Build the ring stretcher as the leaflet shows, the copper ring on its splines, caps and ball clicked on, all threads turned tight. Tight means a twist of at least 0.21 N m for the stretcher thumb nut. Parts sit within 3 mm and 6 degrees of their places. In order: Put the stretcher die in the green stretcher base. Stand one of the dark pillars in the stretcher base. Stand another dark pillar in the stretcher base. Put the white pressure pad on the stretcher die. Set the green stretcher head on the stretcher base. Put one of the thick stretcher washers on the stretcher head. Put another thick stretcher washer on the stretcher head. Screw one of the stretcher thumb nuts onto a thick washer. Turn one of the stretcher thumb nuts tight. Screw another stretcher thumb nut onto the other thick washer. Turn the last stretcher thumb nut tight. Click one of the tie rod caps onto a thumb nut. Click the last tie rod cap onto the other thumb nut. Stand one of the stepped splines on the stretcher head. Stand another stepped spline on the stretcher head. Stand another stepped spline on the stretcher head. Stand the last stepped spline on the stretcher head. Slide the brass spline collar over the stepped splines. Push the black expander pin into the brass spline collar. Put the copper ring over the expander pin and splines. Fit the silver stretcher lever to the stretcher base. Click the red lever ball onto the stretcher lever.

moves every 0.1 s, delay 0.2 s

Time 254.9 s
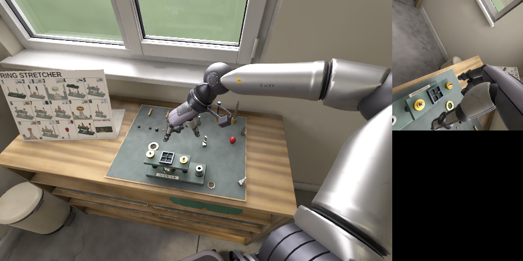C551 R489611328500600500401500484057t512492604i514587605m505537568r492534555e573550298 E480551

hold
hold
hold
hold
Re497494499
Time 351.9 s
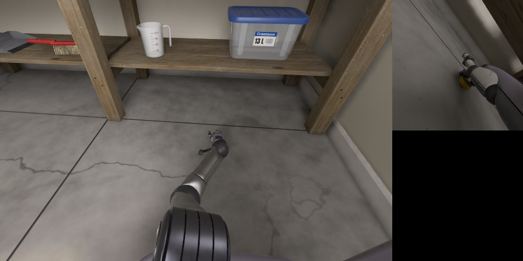C543 R525683415503593537507463593001t547587562i518595602m503605602r489591602e491636315 E414543

Ri499500500r500499500
Ri500499500
Rr500501500
Ri500497501
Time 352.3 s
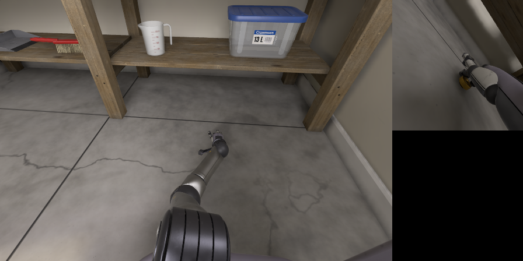C543 R525684415503593537507463593001t547587562i518596601m503605602r489589602e491636313 E414543

hold
Ri500498501
Ri500498501
Ri500498501
hold
Ri499498501
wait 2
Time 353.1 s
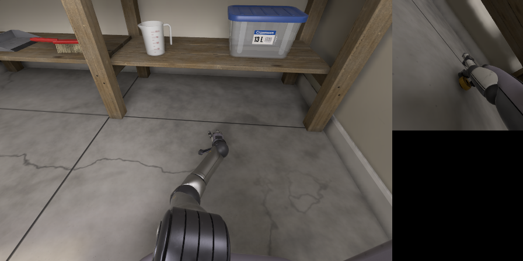C543 R525683415503593537507463593000t547587562i518592603m503605602r489590602e491636313 E414543

Ri499500500
R500498500i500502499
R500494500i500503499e500495500
R500489500i501503499e500489500
R500482500i501502499e501482500
R500476500i501500500e501476500
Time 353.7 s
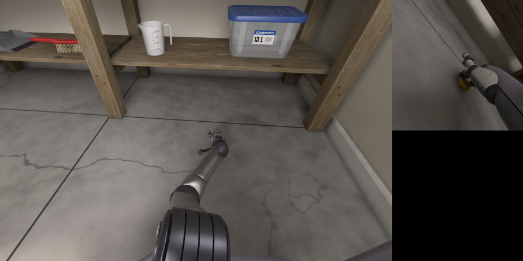C543 R525683415503593537507463593000t547587562i518594602m503605602r489590602e491636313 E414543

R500470500i500499500e500472500
R500465500e498470500
R500463500e497470501
R500465500e497471501
